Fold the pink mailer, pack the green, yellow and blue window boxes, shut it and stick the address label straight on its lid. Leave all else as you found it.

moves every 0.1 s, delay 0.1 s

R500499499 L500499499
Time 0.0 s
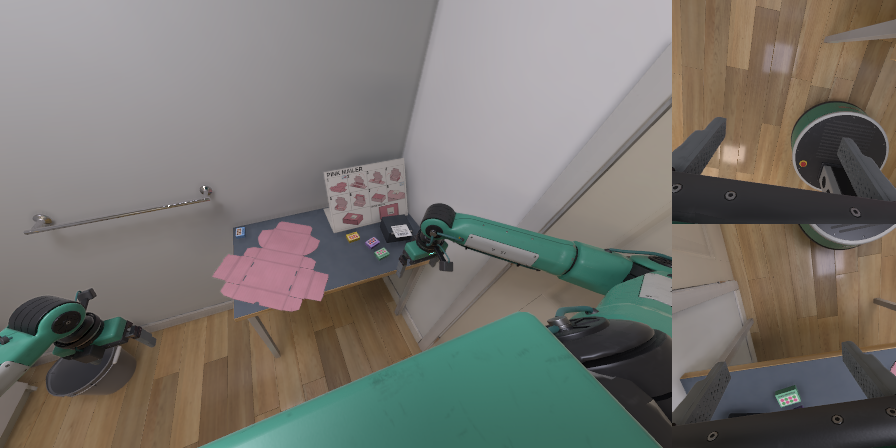C546 R566654348500600500405500468110e643591296 L366661291499600500595501532110e352603200

B504501500
B515504499
R500500500 B530508498
B542511497
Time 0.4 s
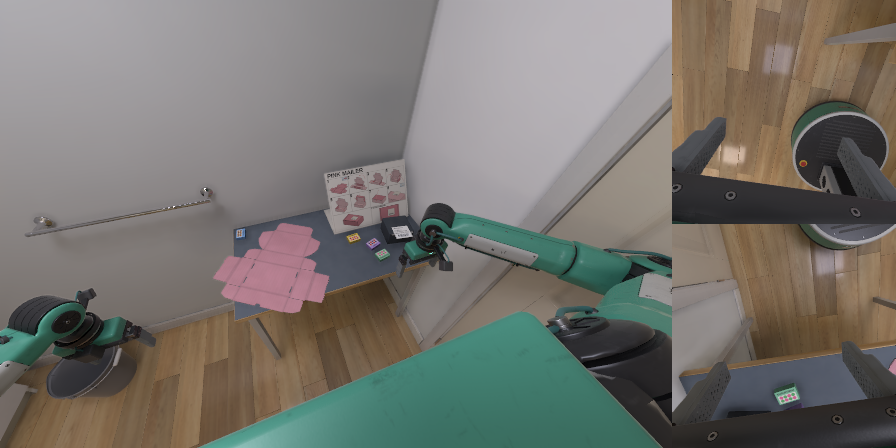C546 R565654349500600500405500468110e642592297 L365660292499600500595501532110e351603201

B549512497
B550513497
B545512497
B535509497
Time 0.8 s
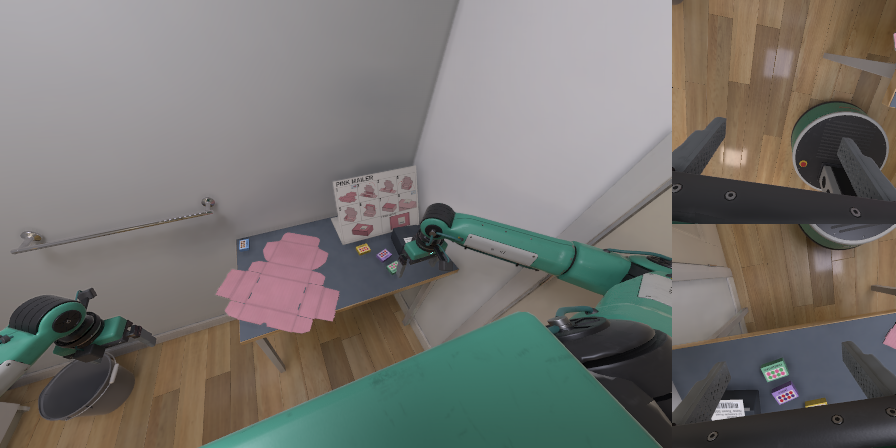C546 R566655348500600499405500468110e645592293 L366662291500600499595501532110e354603197

B521505498
hold
hold
hold
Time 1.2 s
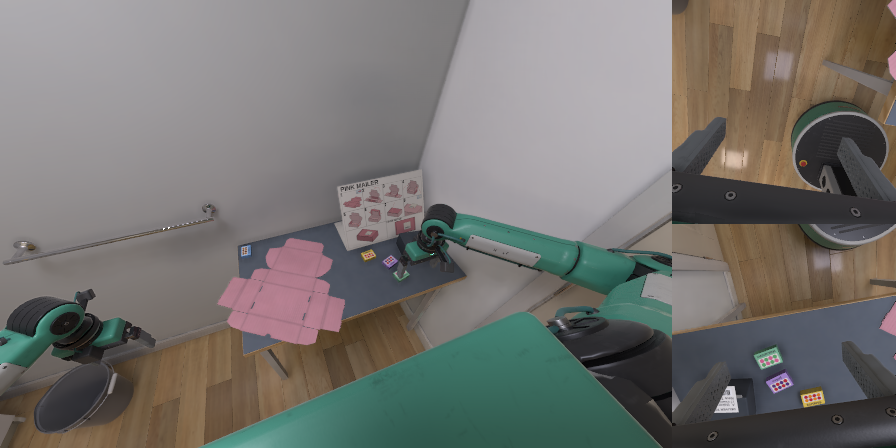C546 R566654347500600500405500468110e644591295 L367661290499600499595501532110e352602199

hold
hold
hold
hold
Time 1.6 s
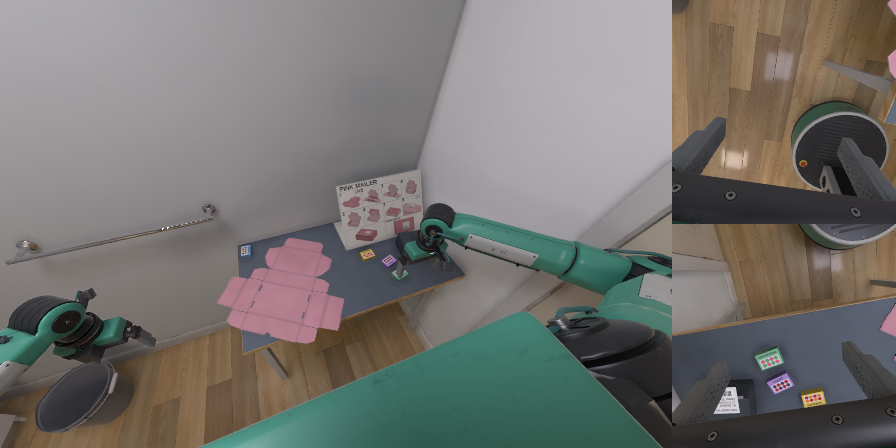C546 R566654348500600500405500468110e643592296 L366661291499600499595501532110e352603200

hold
R501499498 L501499498
R500503499e499506501 L500503499e501506502
R500511500e499514501 L500511500e500513502
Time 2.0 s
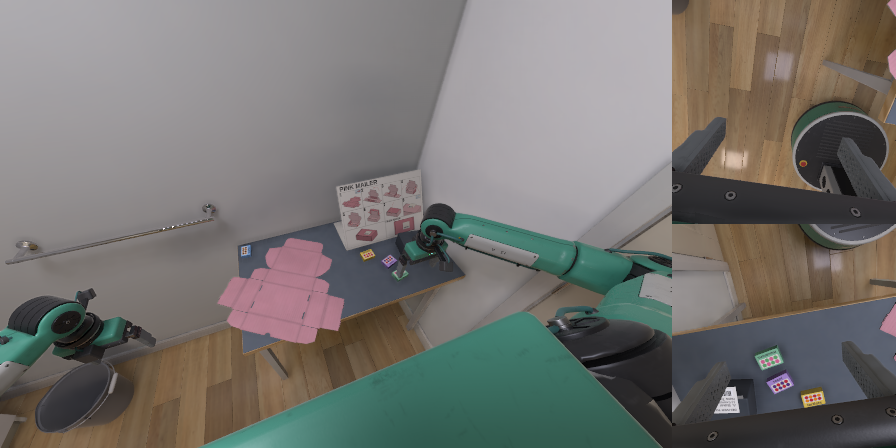C546 R566654348500600500405500468110e643591297 L366661291499600499595501532110e352603200

R500519500e499521501 L500519500e500521502
R500524499e499525500 L500524499e501524501
R501525499e499524500 L501525499e501524501
R501523498e499524500 L501523499e501523501
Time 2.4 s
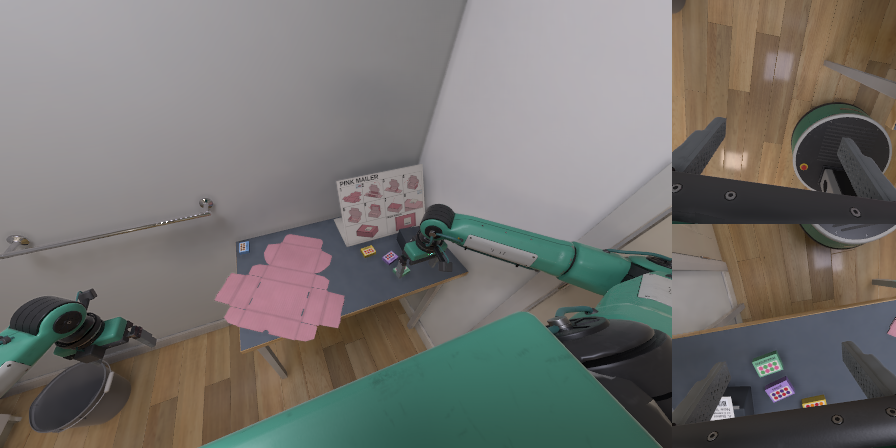C546 R566655348500600500405500468110e643591296 L366662291499600499595501532110e352602200

R500518499e499522501 L501518499e500521501
R500509499e500515502 L500509499e499515501
hold
hold
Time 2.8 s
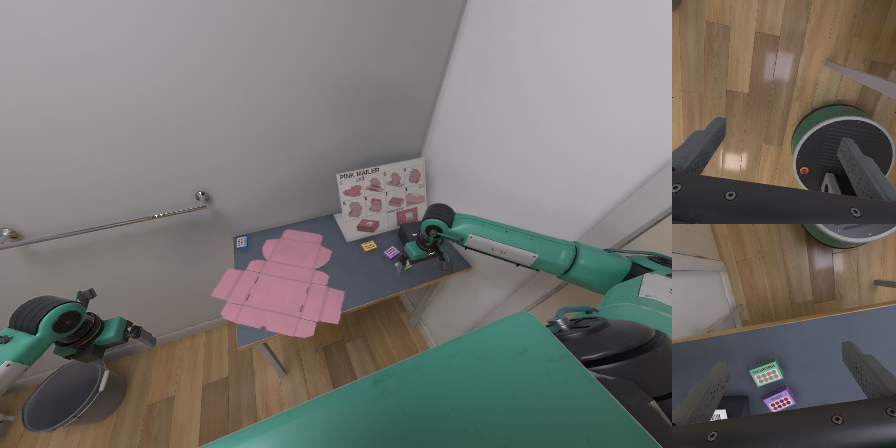C546 R566654348500600500405500468110e643591296 L366661291499600499595501532110e352602200

hold
hold
R479503500498509503489 L506505499509510506494
R457506501496518505477 L513510498518520512488
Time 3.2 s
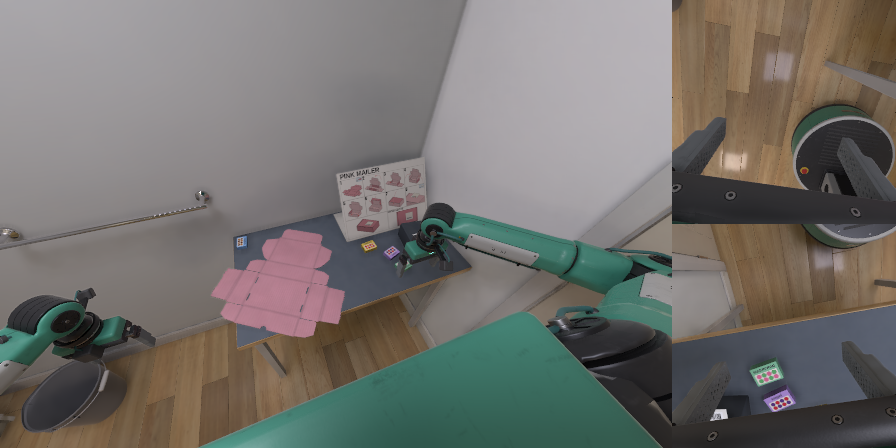C546 R565654348500600500405500469110e643591296 L366661292498600501595501531110e352603200

R446507500496521506500 L517511497522525515500
R447506500496521506489 L517510498522525515494
R448507501496522507500 L518509499522525515500
R448507502496522507488e461537509 L519509499522525515494
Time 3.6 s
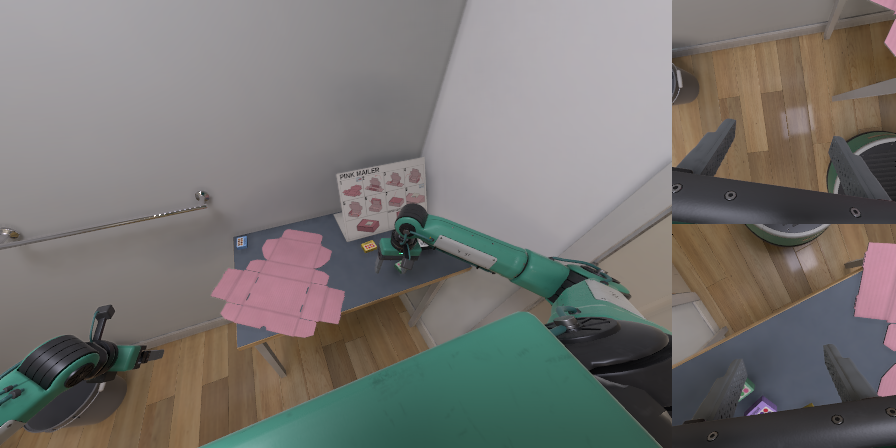C546 R543657349490599495400490500076e630609303 L373666291484593534598518498092e351596189

R448507501496521507500e460535507 L520508498522526515500
R448506501496521507489e460532506 L521508498522526515495
R448506501496521507500e460529505 L522507497522525515500
R449506502496521507489e459527503 L522507497522525515494
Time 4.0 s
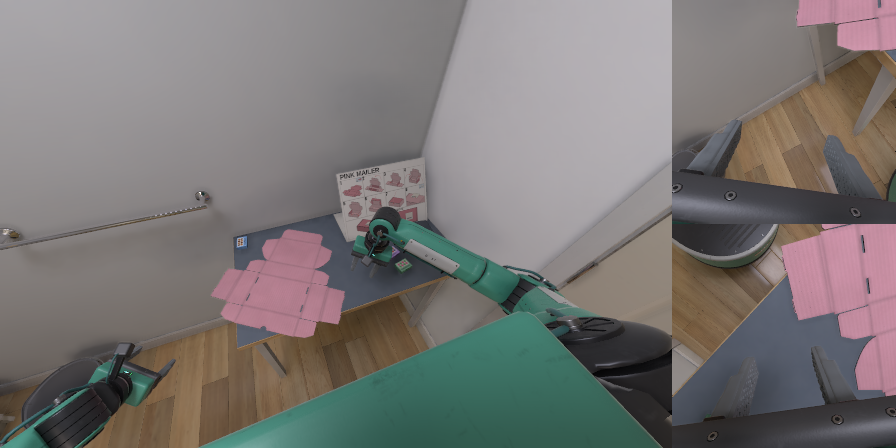C546 R521661350478597493407481532053e613623306 L382670291486573567586543472081e353592179

R449506502496521507500e459525501 L522506497522525515500
R450506502496521506488e459523499 L523506496522525515494
R456505502497519506500e464518498 L521506495519522513500
R463504501497516505500e469515497 L518506494515518511500
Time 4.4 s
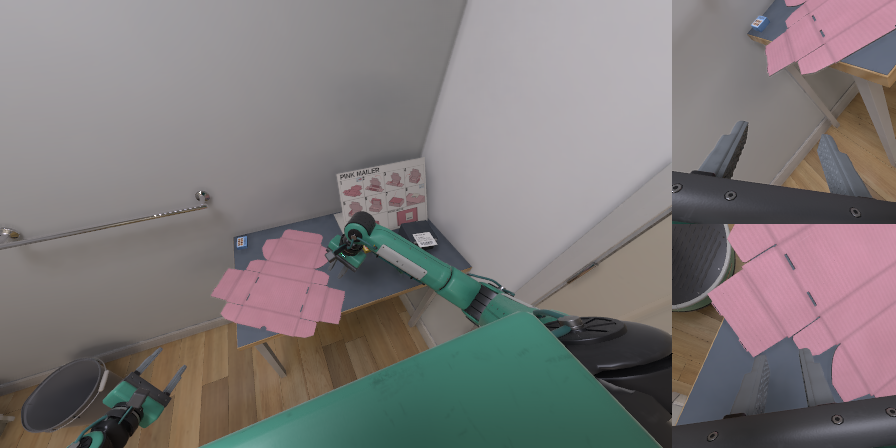C546 R499663351468595496423477560030e596634307 L392673290503546589562569462069e365603164

R467504501497514505489e472513496 L517505495514517511494e584556470
R462505503497516505500e467514495 L520506495517520512500e590557485
R455506504497519506490e461515493 L525507494520523513494
R450506504496521507500e457515491 L528507494522524514500
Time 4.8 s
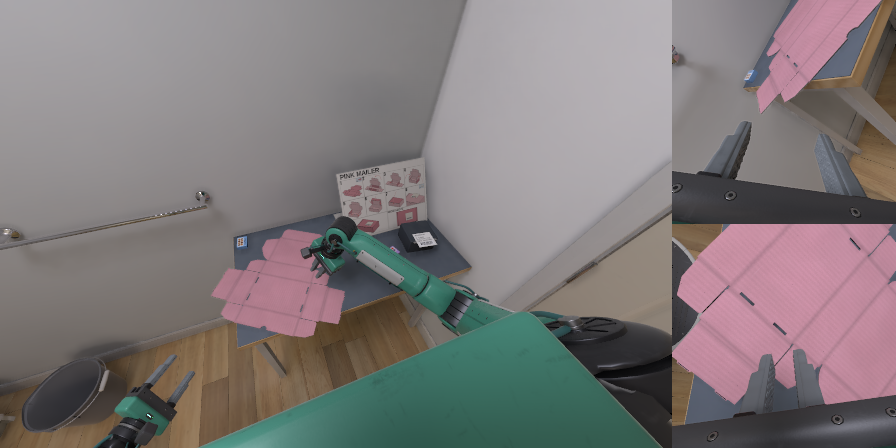C546 R482666353461592500442475577009e582640306 L399676288523526594538586466057e399625151

R450507503496521507492e457513489 L528508493522525514494
R453514503497519506500e460510488 L529511493522526514500
R458522503498515504500e464508487 L531516495522526514500
R468533502499509503500e473507488 L533529502516519511500
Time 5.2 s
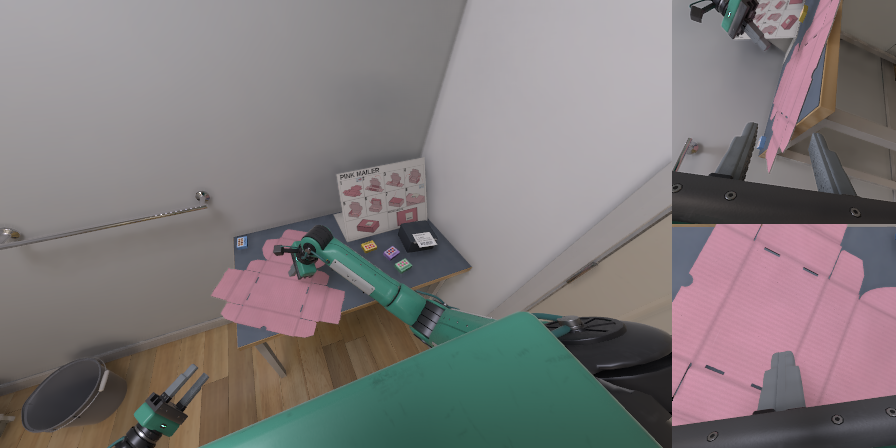C546 R461671354454588507469476592000e564646302 L410681285553505585510599488051e416639159

R479540502e482505491 L532540510509511507500
R491529501 L522529509504506503500
L510510504
R502500499500500500500 L502501499
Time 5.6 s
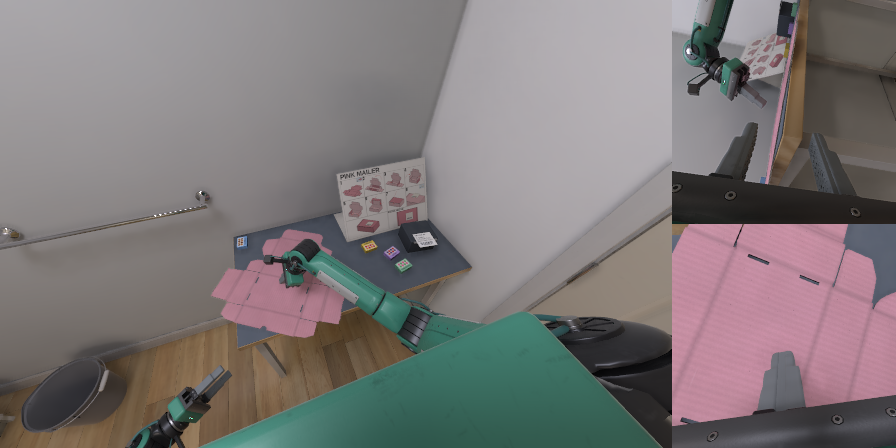C546 R453684355452588509474476594000e556648298 L420694288565499576501600500051e418647172

hold
hold
hold
hold
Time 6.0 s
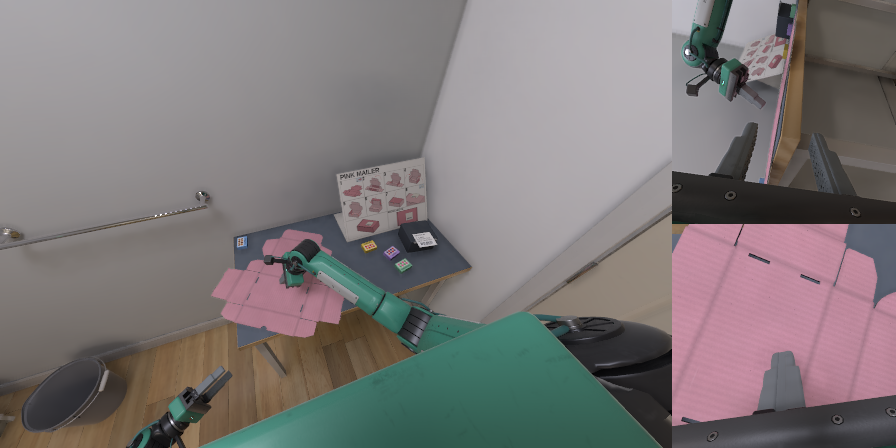C546 R453684355453588509474477594000e556648298 L420694288565500576500600500051e418647173

R502499500 L501498500
hold
hold
hold
R501511500 L501499502
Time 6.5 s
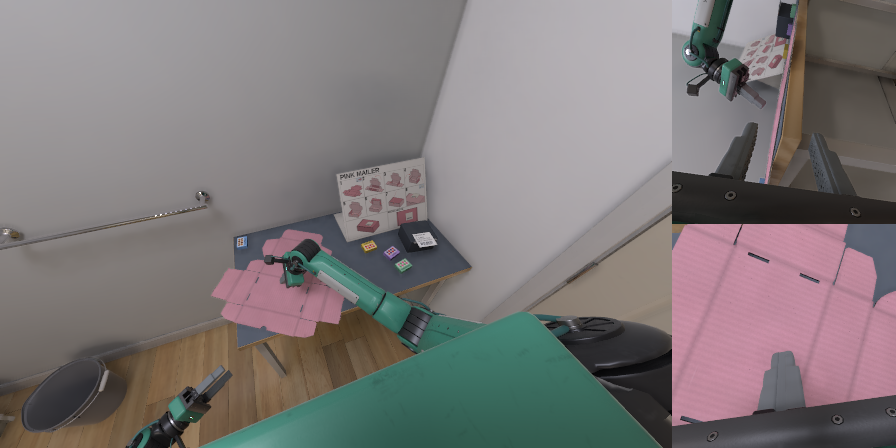C546 R454684355453588509474477594000e556648298 L420694288565500576500600500051e418647172

R500521501 L502499504
R500522501500501500500 L503499505
R501515498 L504499504
R505507484 L504499504
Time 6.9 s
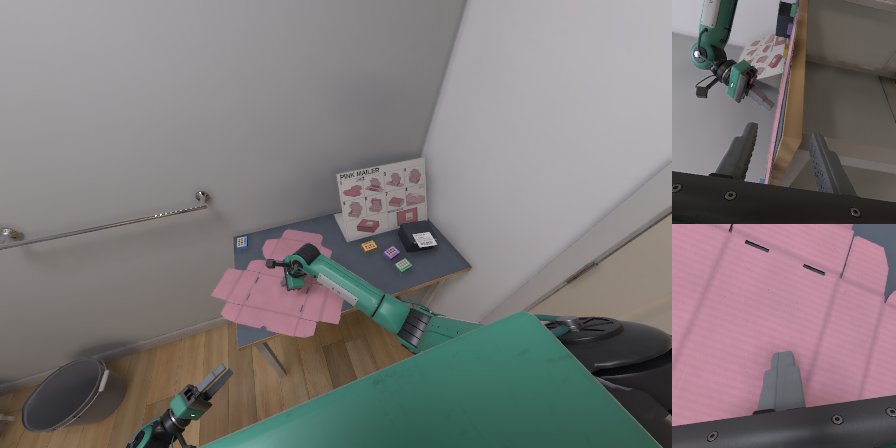C546 R453691356453588509474477594000e555648297 L421694290565500576500600500051e418648173

R508501470e512510479 L504498504
R510501461 L503498504
R510501460 L503499504
R509501461 L503499505
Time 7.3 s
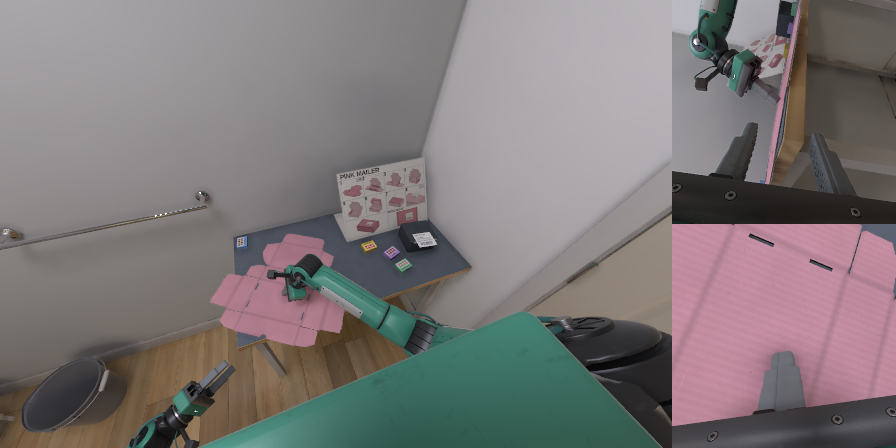C546 R456692346452587509475476594000e560652290 L422693292565500576500600500051e418648175

R509501463e514507476 L503499505
R506501476
R503501490
hold
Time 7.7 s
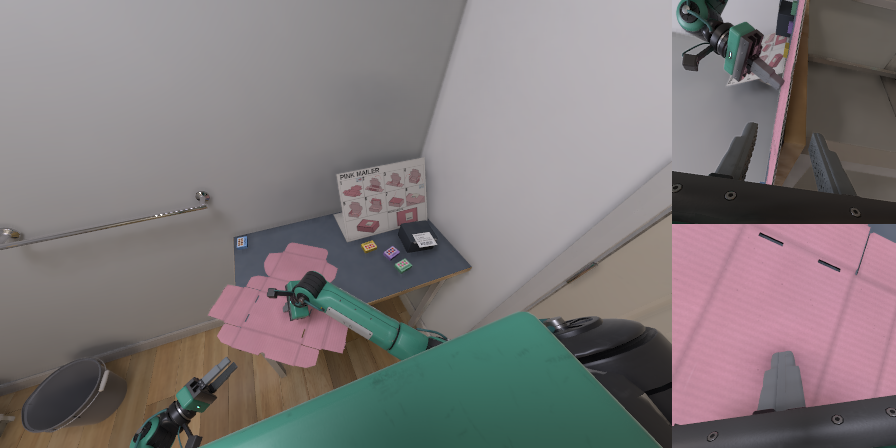C546 R458693332453588510475476594000e565654282 L423693294565500576500600500051e418649176

hold
R501501499
R501503497
R503503491
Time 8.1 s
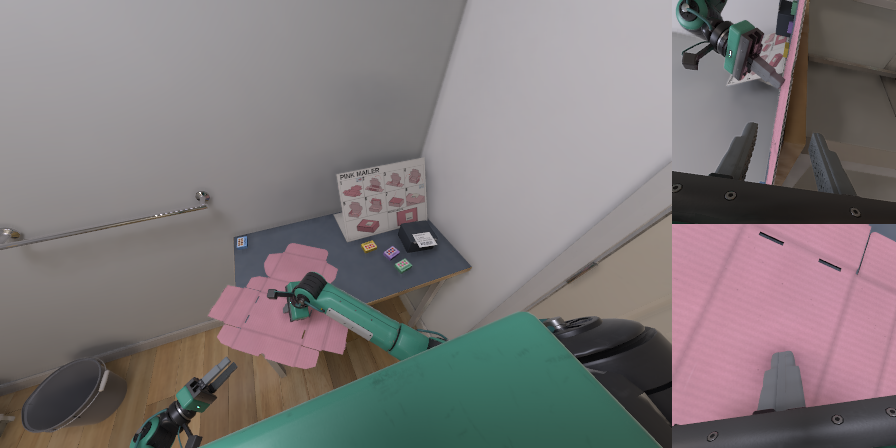C546 R459693332453588509475477594000e565654282 L423693293565500576500600500051e418649176

R505503485
R505503487
hold
hold
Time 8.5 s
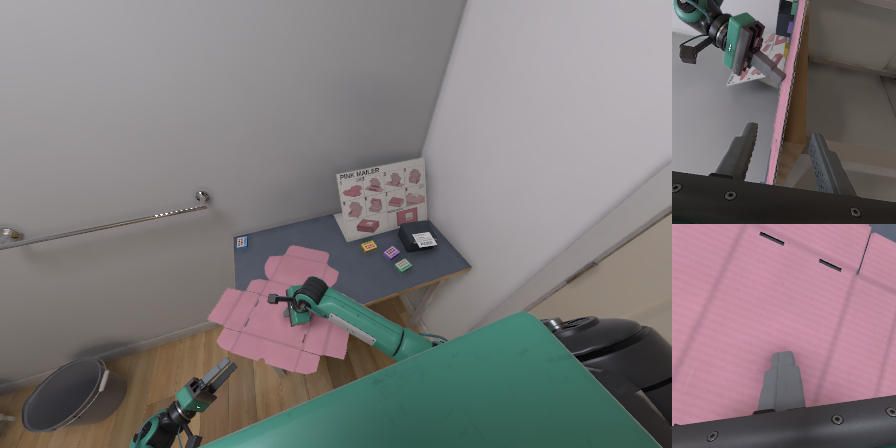C546 R460693329452587510475476594000e567655279 L423693294565500576500600500051e418649176

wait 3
R501503498
hold
hold
R503503493 L508499507500502500493
R504503490 L515499513500503500487
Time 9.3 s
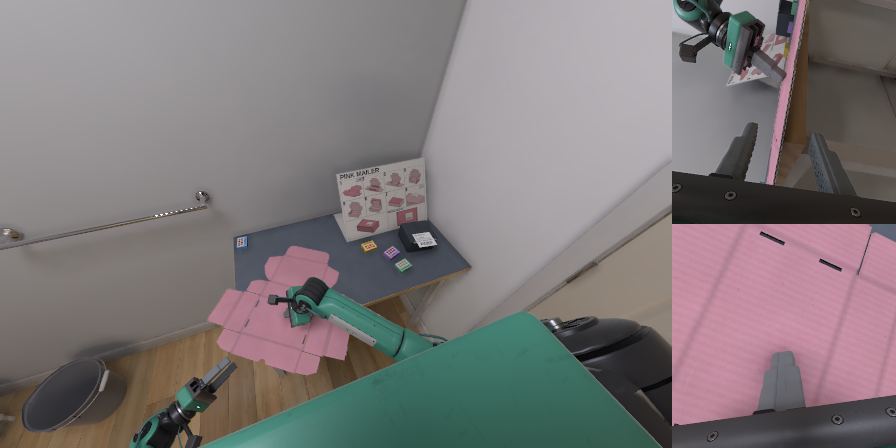C546 R460693328452587510475476594000e567655279 L423693294565500576500600500051e418649176

R504504492 L518498517500503500500
R505501497499500500511 L517498515500502501462
R515487500 L511498509
R527471504499500500517e519497504 L504499502500501500500
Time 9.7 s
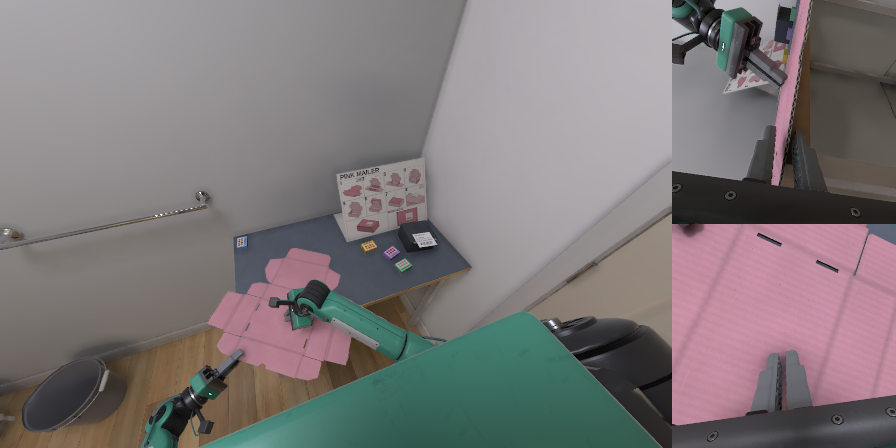C546 R461692326452587509475476594011e569655278 L430693300568500573500600500006e418651181

R533461508496502501500e522495506
R533462510490504503508e519494509
R529469515479508506500e512495510
R524478519470511509506e503497508 L501498500501499500500
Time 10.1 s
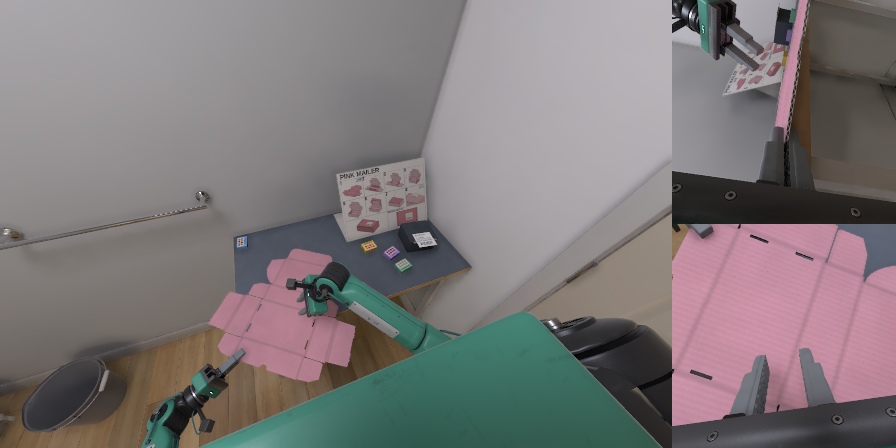C546 R476676331448586499482491598030e579653281 L430693300568500573500600500002e418651182

R520484521465513511500 L502491501504496499500
R518485521464514512506 L504483501508493499500
R518485521464515512500 L505478500511491499500
R518485521465514511507e489501505 L505477500512491498500
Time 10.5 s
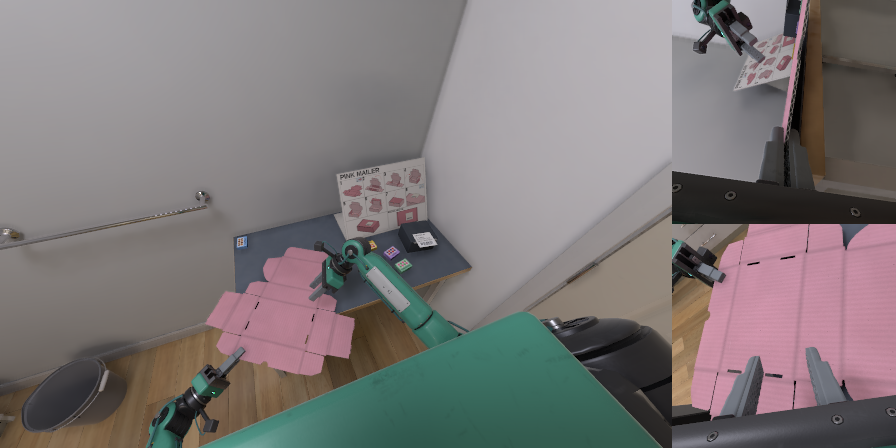C546 R483670338434570473498534594042e578652283 L431689301563494577500600507002e422651179

R517485521465514511500e487501505 L505478500511491498500
R516484522465514511506e488500505 L504478500511491498500
R517484524465514511500e489499505 L504478500511491498500
R517485524465514511505e489500504 L504479500510491499500
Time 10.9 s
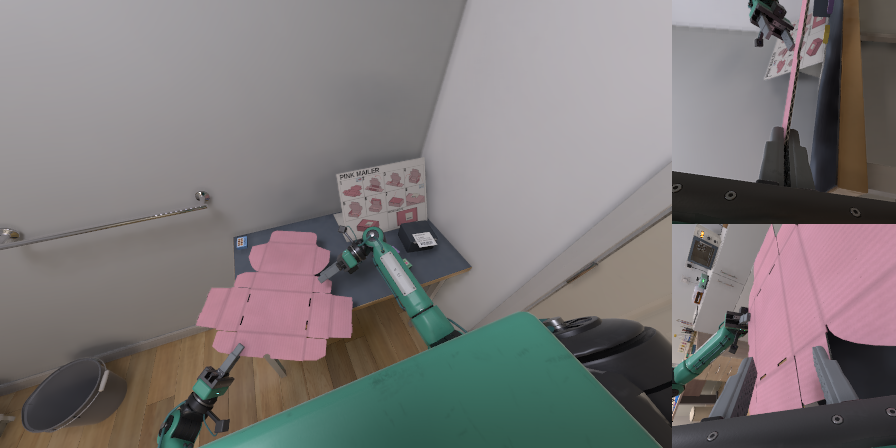C546 R490664348417539460505577564055e573653285 L432679301552480583501597523002e434652177

R513493522468513510500e489501502 L503486500507494499500
R509500518473511509500e489501500
R504502510484507505500 L500499499
R501501503
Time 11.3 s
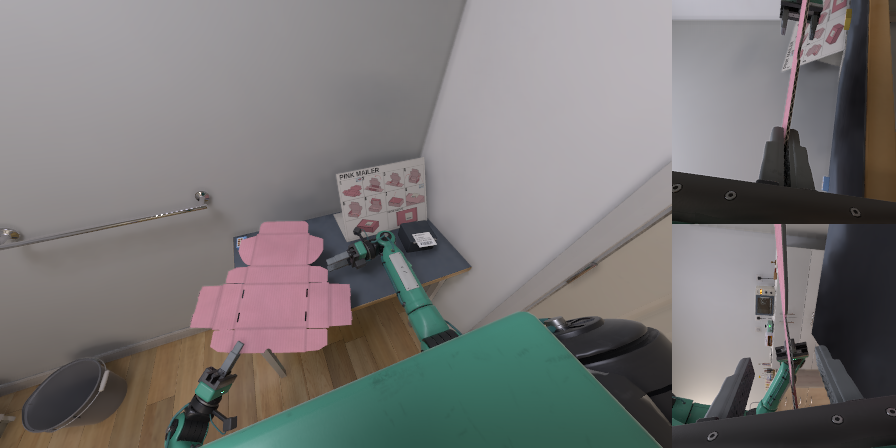C546 R495662357407509465500597524060e568653286 L433675301546473585500595530002e442652176

hold
hold
R500499499500500500500
hold
R494501496499500500493
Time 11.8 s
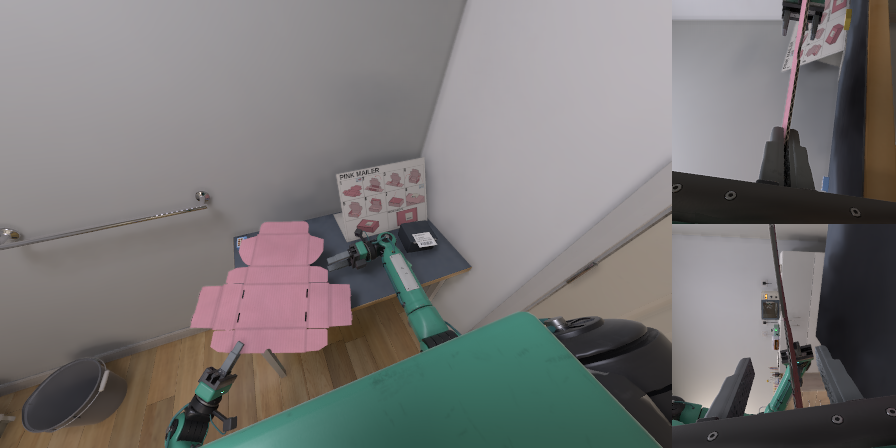C546 R496662357406508466500598522060e568653285 L433675301546473585500595530002e442652176

R483505490496500500500
R473506485496501500489
R468504485
R467502486499500499490e481504492
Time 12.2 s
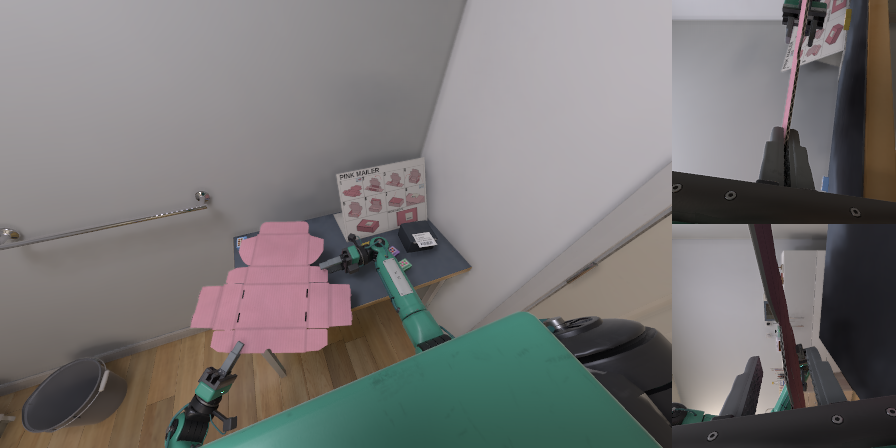C546 R487664353406506466500598518043e565654283 L433675301546473585500595530002e442652176

R467501487e480503493 L500499499501500500500
R474501489500500500467
R488500494
hold
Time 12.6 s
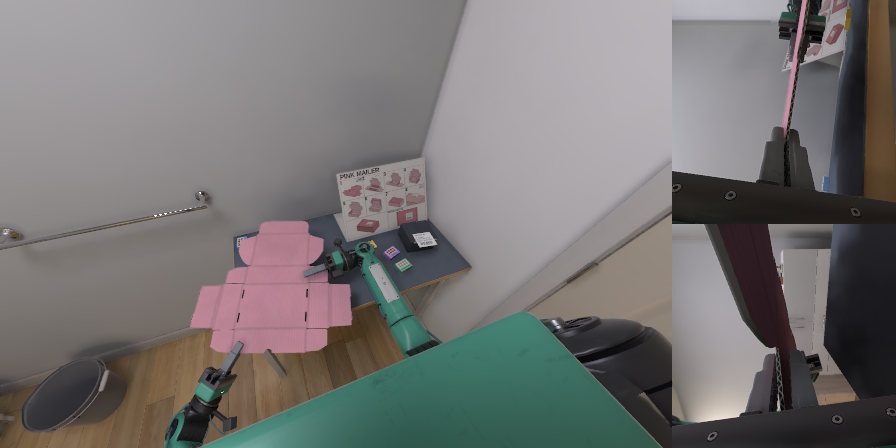C546 R475665349406506466501598517003e558655280 L433675301546473585500595531002e442652176

hold
R500499499
hold
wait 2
R499501500504500500500 L501499499494500499500
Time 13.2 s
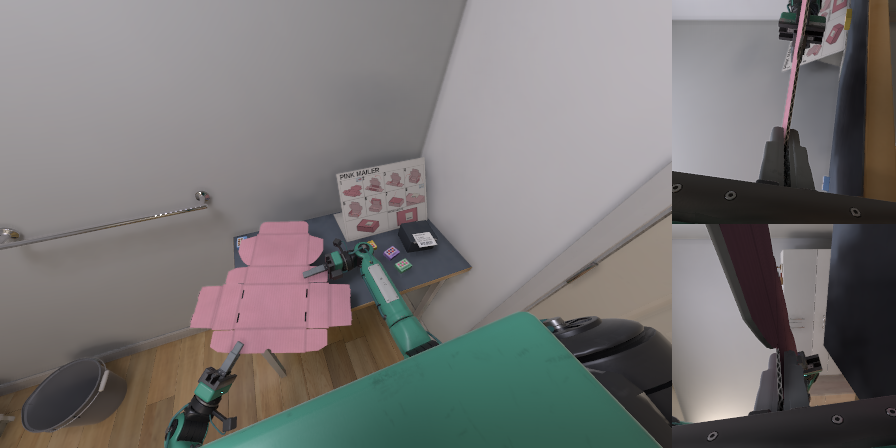C546 R475665349406507466501598517002e558655280 L433675301546473585500595531002e442652176

R497506501509499500500 L501499499482499499500
R496508502512498501500 L500498499475499499500e474485470
R496508501513498501500 L500499500475500499500
R495508501513499501500 L500500501477500499500
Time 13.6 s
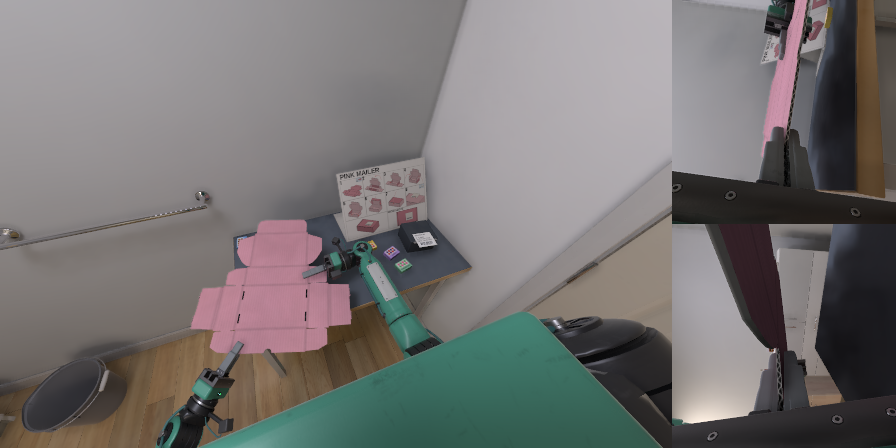C546 R474667350407510465500596527002e557655282 L433675301544492589500600509002e437648168

R495509501512498501500 L500501501478500499500
R495508501512498501500 L500500501477500499500e413475499
R495507501512499501500 L501500502479500499500e408472511
R495506500511499501500 L501500502483501498500e430477518
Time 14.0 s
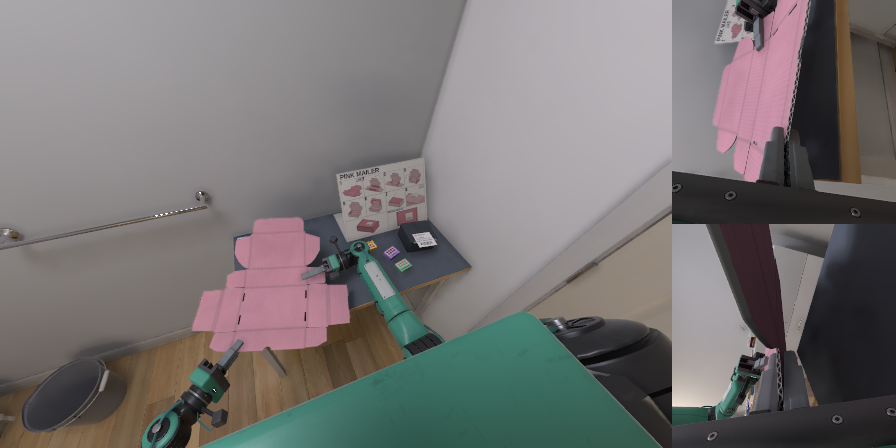C546 R473671351408515465498590543002e557654284 L433675302541521589502597476002e411640163

R496505500509499501500 L501500502485502498500
R497505499509499501500 L502501503485502498500
R497505499509499501500 L503502503484501498500
R497505499509499502500 L503502503484501498500
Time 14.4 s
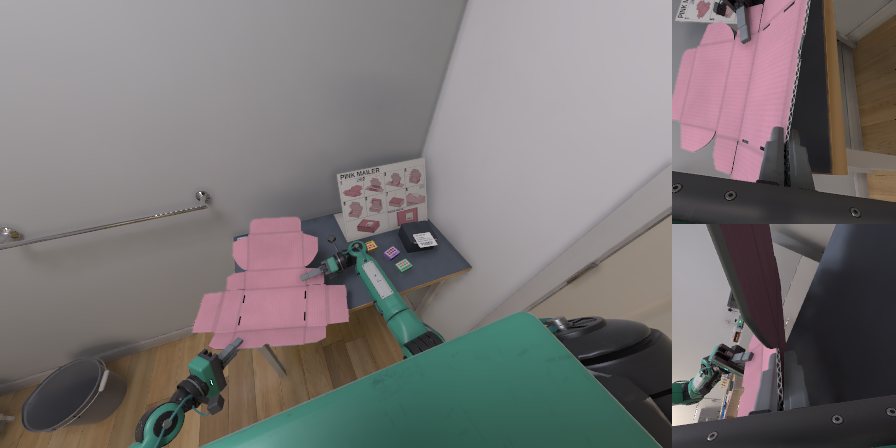C546 R472674352408520466498584555002e558654284 L433675302541539582504589456002e397636167

R496505500509499502500 L502502503484500498500
R495506500510499502500 L502503504482500497500
R493510501516498502500e494500500 L502505509471500496500e489515544
R491516502523497503500e493500499 L501508514459499494500e478517571
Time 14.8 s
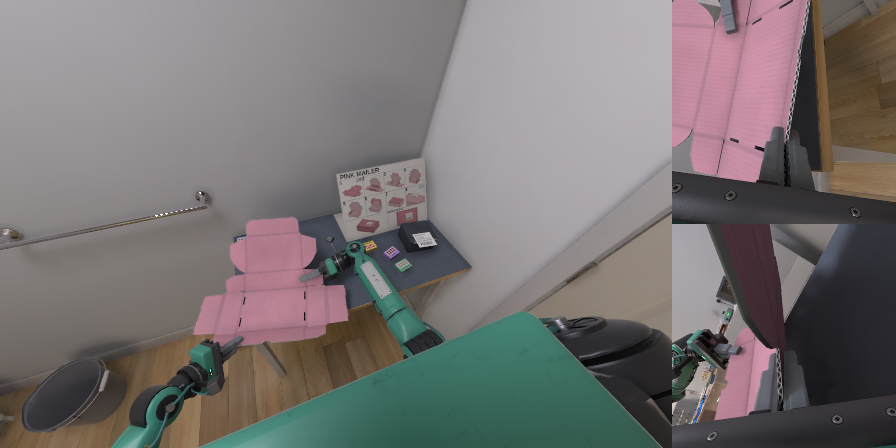C546 R471676352409523466495576565002e558653286 L432676304540557572506577436002e403642172

R488519502525497504500 L500510518452498493500
R489519501525497505500 L501512519450498491500
R490516499522497505500 L502510520450498491500
R492512498516498504500 L504508519451499490500e495492600
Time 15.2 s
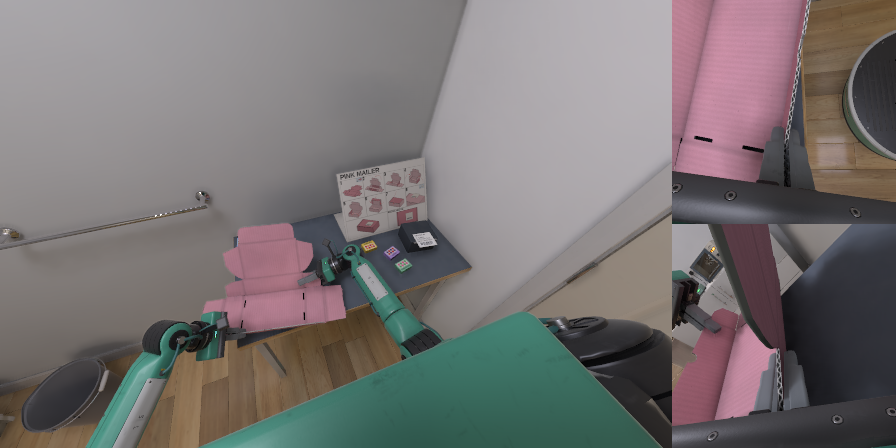C546 R468684353409531471490549586002e557653285 L431681310543587524513521403002e395647205

R494507497509499502500 L504506517455500490500e487478591
R494502496504499501500 L504504515460500491500e488471580
L503501511471500494500e495476559
L504498506487500496500e501488530
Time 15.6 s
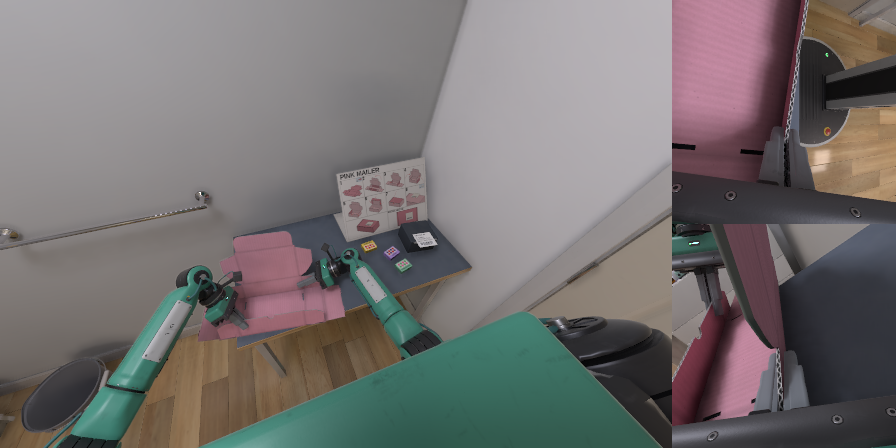C546 R467688354409532474486534593002e556653284 L429685316552579466514453413002e391640242

R495499495500500500500
hold
R495499495
L506496501506500500536e494498495
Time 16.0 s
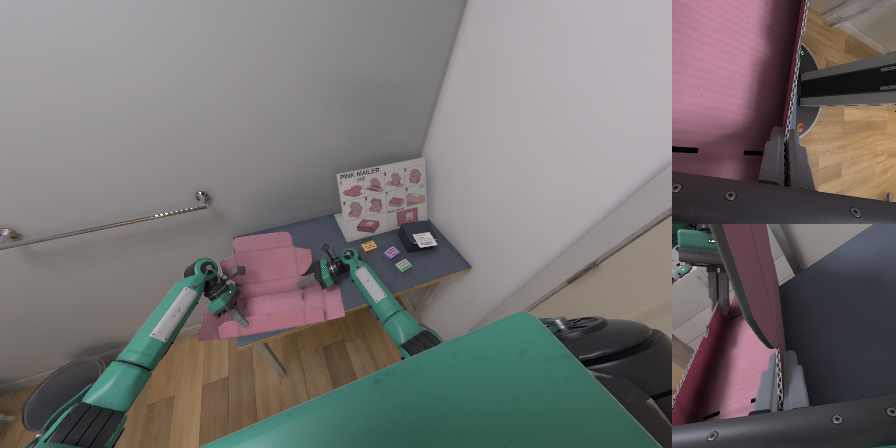C546 R467688354409532474486534593002e556653285 L429686317553573457513443419002e390637249

L508494495521499502500e478497470
L508492489535499504500
L504493483541499505500
L501495487536499503500
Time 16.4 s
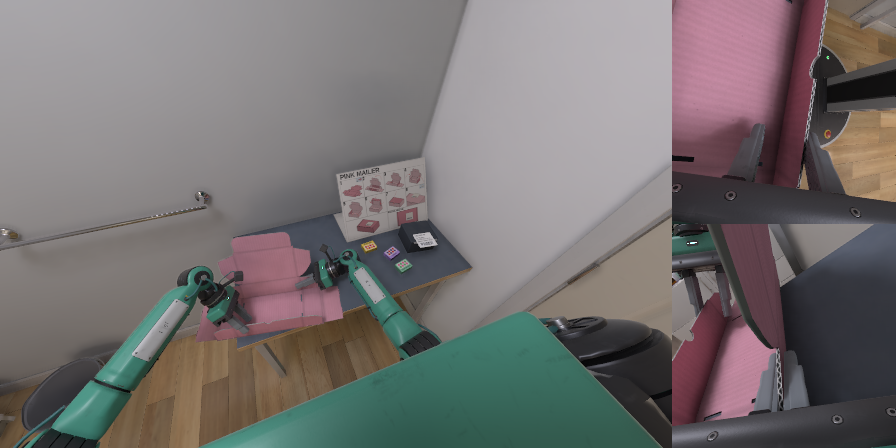C546 R466688353409532474486535593002e556653283 L431684315550584479516467407038e382636236

L494498494521500498500
L484502499508500491500
L471505500503500484500
L463505498503500481500
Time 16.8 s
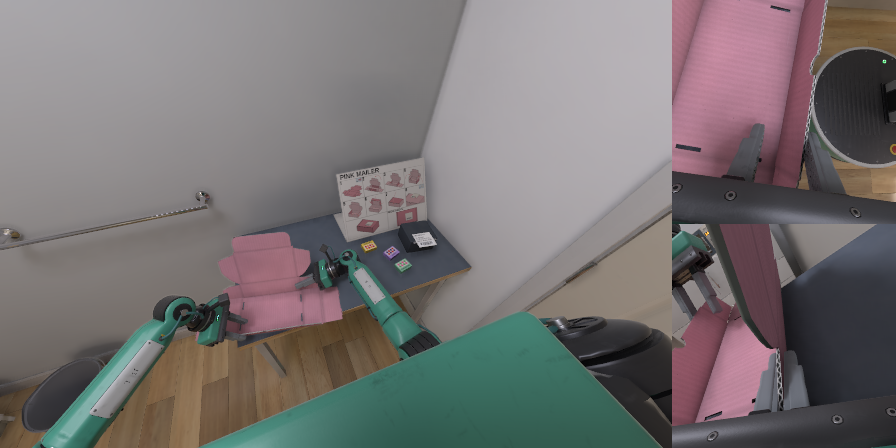C546 R465688353409532475486535593002e555654285 L428683312553585509516500401038e377635218

L461505496503500482500
L468504498503500485500
L482503504502500490500
L496500512500500494500
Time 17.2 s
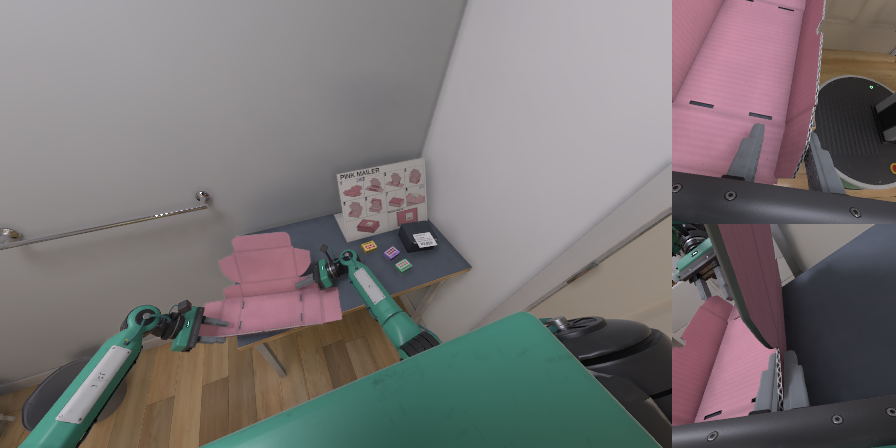C546 R466688353408532475487535593002e556654284 L413686311572568512516500401038e375634213

L506498521
L513497525
L524497523
L530497517e514510516
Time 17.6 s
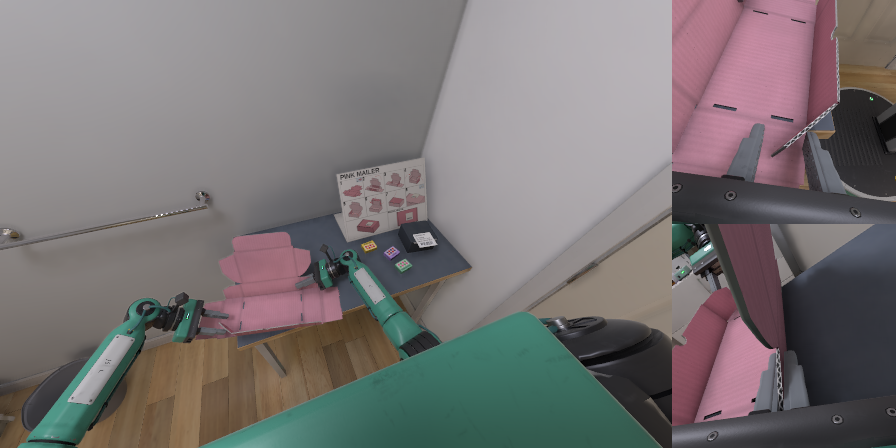C546 R466688353409532475487535593002e556654284 L414686319576564512516500401038e377635221

L530496510
L526496504
L521496499
L507497501501500500478
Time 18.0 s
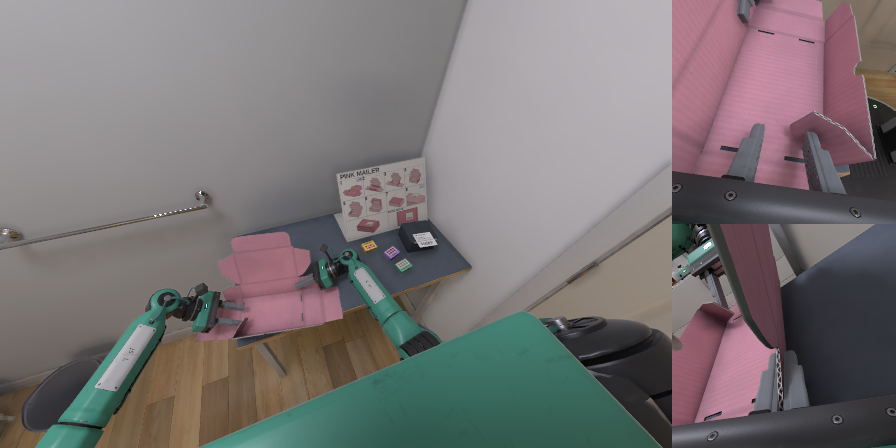C546 R466688353409532474486535593002e556654284 L425684324576564512516500401038e382638225

L480498515
L456497527500500500468
L445493530
L447491528
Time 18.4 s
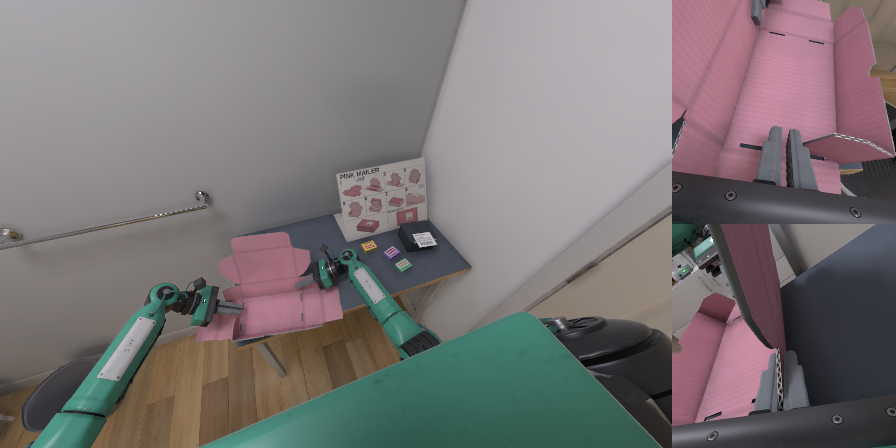C546 R466688353409532474486535593002e555654285 L418684330576564512516500401000e381636231

L457491529
L471496532
L488504534
L504510530
